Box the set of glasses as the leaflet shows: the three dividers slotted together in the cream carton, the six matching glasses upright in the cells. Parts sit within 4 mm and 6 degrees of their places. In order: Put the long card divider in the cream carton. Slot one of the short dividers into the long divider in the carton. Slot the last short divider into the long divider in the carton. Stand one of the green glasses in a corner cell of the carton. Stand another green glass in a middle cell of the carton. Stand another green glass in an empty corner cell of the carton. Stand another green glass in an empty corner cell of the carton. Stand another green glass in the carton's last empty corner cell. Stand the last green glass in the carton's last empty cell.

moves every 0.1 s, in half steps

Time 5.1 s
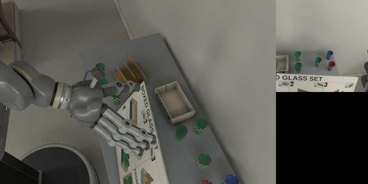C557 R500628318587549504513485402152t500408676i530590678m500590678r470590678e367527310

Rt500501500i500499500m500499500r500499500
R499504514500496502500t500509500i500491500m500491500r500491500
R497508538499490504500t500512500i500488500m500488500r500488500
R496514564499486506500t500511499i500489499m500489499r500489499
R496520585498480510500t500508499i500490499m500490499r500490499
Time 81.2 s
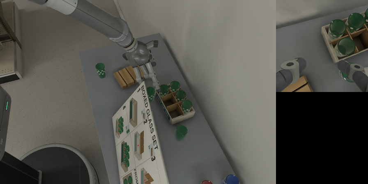C557 R512705415552586501501500400056t500459676i530622660m500539678r470625657e406580391

R398500532500466500500
R398500532500466502500i500502498
R399500530500466502500
R400500526500466502500
R398500524500466500500
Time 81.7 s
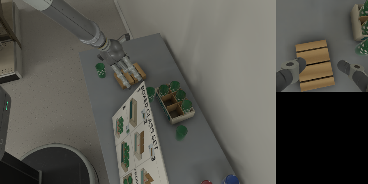C557 R484705424549586518534500406056t500459676i530625657m500539678r470625657e398566385

R396500521500466500500
R394500521500466502500
R397502519500466502500e481472480
R403504517500468502500e482480487
R424512514500474502500e495492493
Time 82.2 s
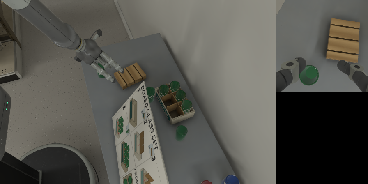C557 R455705430541586532563499422056t500459676i530625657m500539678r470625657e391558380

R453520510500482502500e508504500
R479516504502490502500e512506502
Re508502500
hold
R500500500500500500500
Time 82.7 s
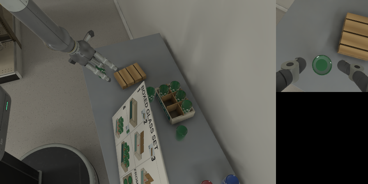C557 R448708431537586536569500428056t500459676i530625657m500539678r470625657e392558381

hold
hold
R502518498
R502538498
R502542498
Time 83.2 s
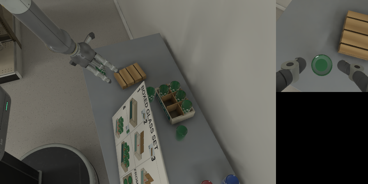C557 R448712431537586536570500428056t500459676i530625657m500539678r470625657e393562383

R500534500
R500528500
R500524498
hold
hold
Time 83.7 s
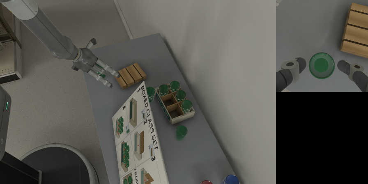C557 R449720431537586536569500428056t500459676i530625657m500539678r470625657e395567387

R498498500
R500500500
Rt500504500m500495500
Rt500505500
Rm500495500
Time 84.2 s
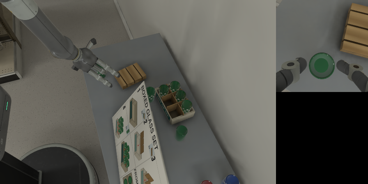C557 R449720431537586536569500428053t500460676i530625657m500537678r470625657e395567387

Rt500505500m500495500
Rt500505500m500495500
Rt500505500m500495500
Rt500501500m500497499
Rt500505498i500496503m500490497r500496504
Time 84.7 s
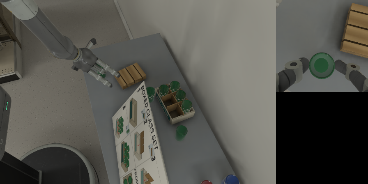C557 R449719431537586536570500428044t500465676i530624657m500532678r470625657e395567387

Rt500510497i500493506m500483495r500493506
Rt500512497i500493506m500482495r500493506
Rt500512497i500492506m500482495r500492506
Ri500492506r500492506
Ri500492506r500492506
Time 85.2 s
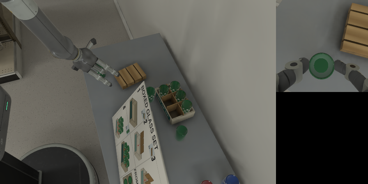C557 R449720431537586536569500428041t500466676i530614665m500530678r470615665e396567387

Ri500492505r500492505
Ri500492505r500492505
R500496500i500492505r500492505
R500478500i500492505r500492505
R500454500i500493504r500492504
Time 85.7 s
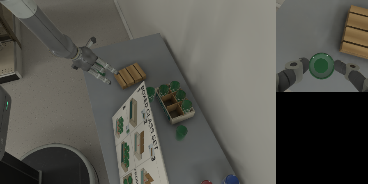C557 R449718431537586536570500428041t500466676i530603673m500530678r470604672e395566386

R500426498500496500500
R505408497500494500500
R527410487500492500500i500498501r500496501
R551422477500488500500
R566446472500488500500
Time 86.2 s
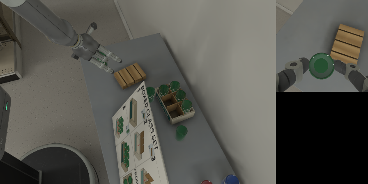C557 R456694428535585539575500434041t500466676i530598675m500530678r470595676e397549368

R566470472500492502500
R562480473500492502500
R562480475500492500500
R562482473500492500500
R560484475500492500500
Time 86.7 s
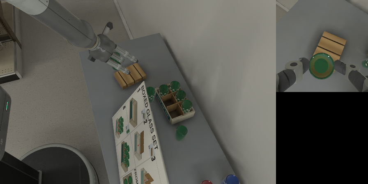C557 R473689420531586541580500440041t500466676i530598676m500530678r470594676e415547351

R560486475500492500500
R562484473502492500500
R562484471502492500500
R567482470500492500500
R575480469500490500500
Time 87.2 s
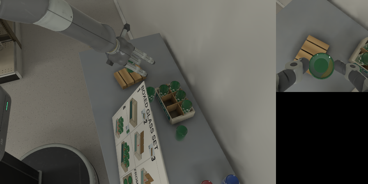C557 R491684413528586543584499446041t500466676i530598676m500530678r470594676e430550333

R582480464500490500500e556534417
R590480456502490500500e554540417
R592484452502488502500e552548416
R591488448502488500500e549554422
R590496444500488500500
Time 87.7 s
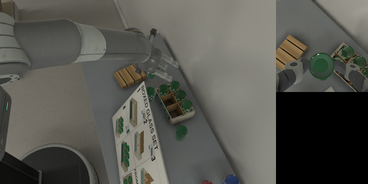C557 R516680400523586546590500456041t500466676i530597676m500530678r470594676e444562310

R585504439500488500500
R578518433502488500500
R567532427502488498500
R555544423500488498500
R545552423500488500500
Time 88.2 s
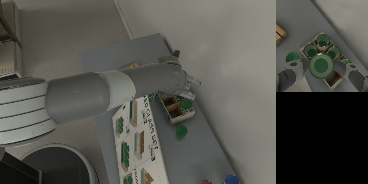C557 R535688380517586549594500467041t500466676i530597676m500530678r470594676e454579294

R537552432500490500500
R526546448500492498500e515554464
R514534468500494498500
R505516487
R502502498
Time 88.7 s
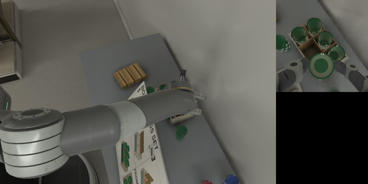C557 R540697370514585550596500473041t500466676i530597676m500530678r470594676e458592286

hold
hold
R500518500
R502538502
R502554502
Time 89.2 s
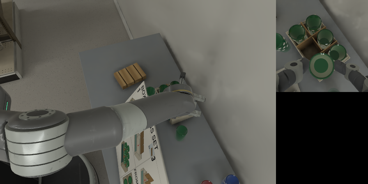C557 R540703370514585550596500473041t500466676i530597676m500530678r470594676e459595287

R500560500
R498560498
R498554498
R500540500
R500526500t500509498m500487497
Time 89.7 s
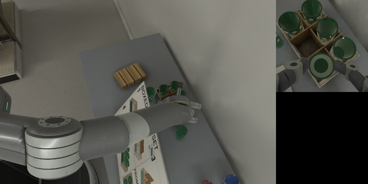C557 R540717370514585550596500473041t500466676i530597676m500530678r470594676e462604288

R500512500498500500500t500503499m500495499
Rt500499500m500501500
Rt500498500m500502500
Rt500497500m500503500
Rt500497500
Rt500497500i500502499m500503500r500502499
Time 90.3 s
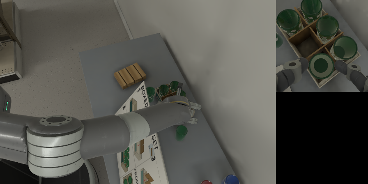C557 R540718370514586549596500473047t500463676i530597676m500533678r470594676e462605289

Rt500499500i500506497r500507497
Ri500515491r500518490
Ri500520487r500518490
Ri500518487r500516490
Ri500513490r500512492
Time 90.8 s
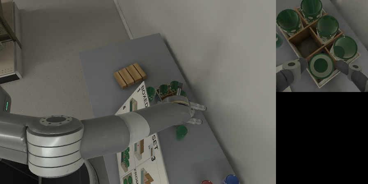C557 R540718370514586549596500473051t500462676i530618663m500536678r470615665e462605289

Ri500508493r500510492
R500496500r500508494
R500476500
R499452504500502502500t500497500m500503500r500503498
R489440526491510502500i500501499
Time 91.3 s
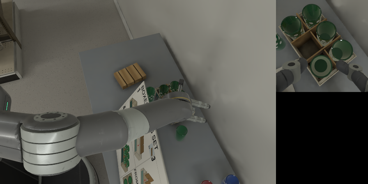C557 R540711371515586548596500471052t500461676i530624657m500537678r470624657e461601289

R478444555483518505500m500503500e491416580
R469464580478522508500e491424614
R460486592476526510500e489442636
R452496593475526512500e482458641
R442498583477526512500
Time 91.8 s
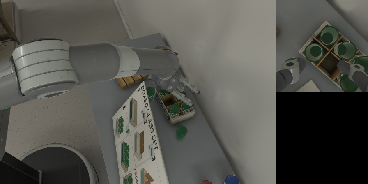C557 R529705393515595527586501450056t500459676i530625657m500539678r470625657e458583318

R428498550477524512500
R418502515479524512500
R434512494484520511500
R459520488488514510500
R481516492
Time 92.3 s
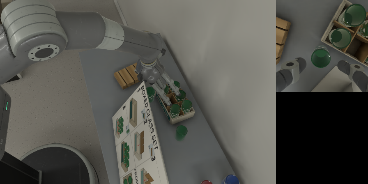C557 R513708395508599510575500434056t500459676i530625657m500539678r470625657e451576336

hold
hold
hold
R500520500
R498538500
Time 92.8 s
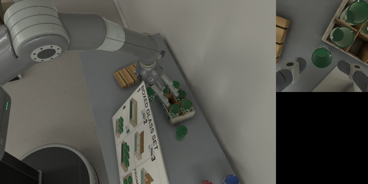C557 R512711395508599509576500435056t500459676i530625657m500539678r470625657e451577337

R500542500
R500534500
R500528500
R500522500
R500514500
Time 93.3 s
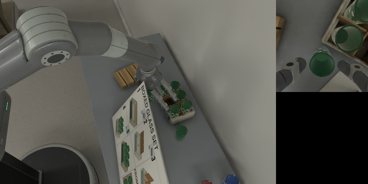C557 R512719395508599510576500435056t500459676i530625657m500539678r470625657e454583339

Re503504496
hold
hold
Rt500504500m500496500
Rm500495500
Rt500505500m500495500
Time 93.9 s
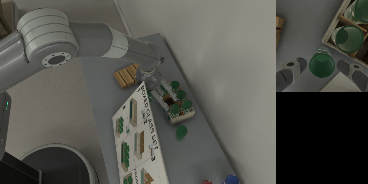C557 R512719395508599510576500435052t500461676i530625657m500537678r470625657e454583338

Rt500504500m500495500
Rt500504500m500495500
Rt500504500m500495500
Rt500501500m500499500
Rt500504499i500498502m500493498r500499501
Rt500508498i500494505m500487496r500495504
Rt500512497i500493506m500481494r500492506
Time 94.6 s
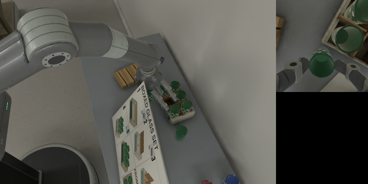C557 R512719395508599510576500435043t500465676i530624657m500532678r470624657e454583338

Ri500492506r500492506
Rt500512497i500492506r500492506
Ri500492506r500492505
Ri500492505r500492505
Ri500492505r500492505
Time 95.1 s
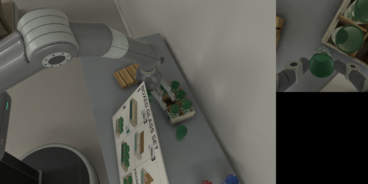C557 R512719395508599510576500435041t500466675i530611667m500531678r470610668e454583338

R500496500i500492505r500492505
R500478500i500492505r500492505
R498454500i500492505r500492504
R500426500i500491504r500491504
R505410497
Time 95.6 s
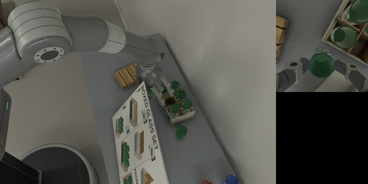C557 R512710395508599510576500435041t500466675i530599674m500531678r470599674e451577337

R518418491498506502500
R529436485498512502500e493480484
R529464487500522502500e498492491
R525484488500532500500e497498506
R518494491500536500500
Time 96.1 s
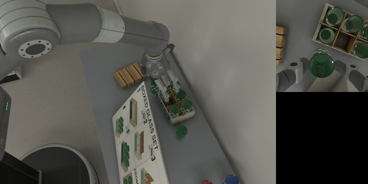C557 R519695392509599508564500423041t500466675i530595676m500531678r470595676e449572335

R517494495500536500500
R518496491500534500500
R520498490500534498500
R518500491500536498500
R518500491498536500500
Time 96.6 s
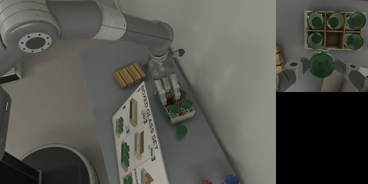C557 R524695389512599504534500406041t500466675i530595676m500531678r470595676e448572339

R520498492498534500500
R520500492500534500500
R518500491500534500500
R518500491500534498500
R520500492500536498500
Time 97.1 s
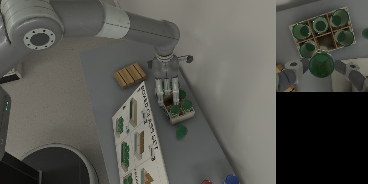C557 R529695387512599500500500400041t500466675i530595676m500531678r470595676e448575343

R520502492500536500500
R518504491500534500500
R516506491500532500500
R513504494498526500500
R507506497498520500500
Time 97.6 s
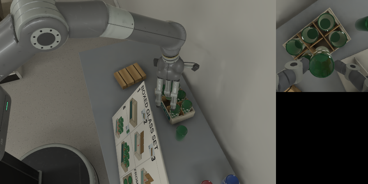C557 R534696385512599496471500404041t500466675i530595676m500531678r470595676e449580347

hold
R500500498
R500498498500500500500
hold
R500502500
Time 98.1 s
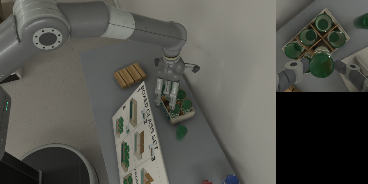C557 R534697384511599495465499406041t500466675i530595676m500531678r470595676e449581348

R500518500
R500538498e513520494
R502556498e517532497
R502562498
R498560500
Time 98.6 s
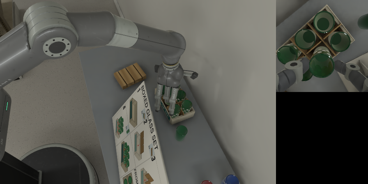C557 R535708384511599495465499406041t500466675i530595676m500531678r470595676e453588348

R498550500
R500538498
R500526498t500509498m500487497
R500512500502500498500t500503499m500495499
Rt500499500m500501500
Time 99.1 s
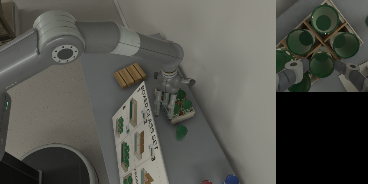C557 R535718384511599495465499406041t500466675i530595676m500531678r470595676e454593349

Rt500498500m500502500
Rt500497500m500503500
Rt500497500
Ri500502499m500502500r500502499
Rt500499500i500513493m500502500r500513494
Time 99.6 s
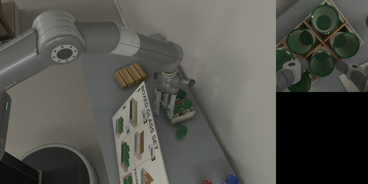C557 R534718384512599496465500406049t500462676i530595676m500534678r470595676e454593349

Ri500517491r500517491
Ri500521487r500520488
Ri500517489r500516489
Rt500499500i500511492r500513490
Ri500507494r500508493
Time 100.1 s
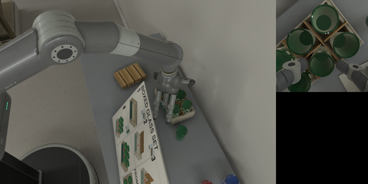C557 R534718384512599496465500406050t500462675i530622660m500536678r470621660e454593349

R500496500i500503497r500505496
R500474500i500503497
R500450500498500498500i500503497
R498438502494500489500i500503497
R497438504492500478500t500496500i500503497m500505500
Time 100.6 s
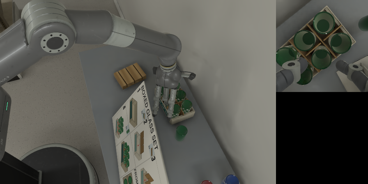C557 R534707384518598493465500406051t500461675i530618663m500536678r470625657e451586350

R499440504489500470500t500487500i500503497m500513500
R501444504486502467500t500479500i500503497m500521500
R505448507486502467500t500474500m500526500
R511450508484500466500t500480500i500505496
R519454510484500465500
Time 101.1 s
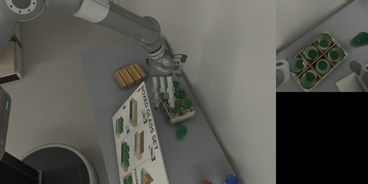C557 R537692386547586482464500407104t500436676i530617664m500564679r470625657e434573364

R524462515486500467500
R525476517489500473500i500505496e450530574
R524490513492500478500i500505496e457538567
R515496509e474526540
R504498503497500495500e491512515
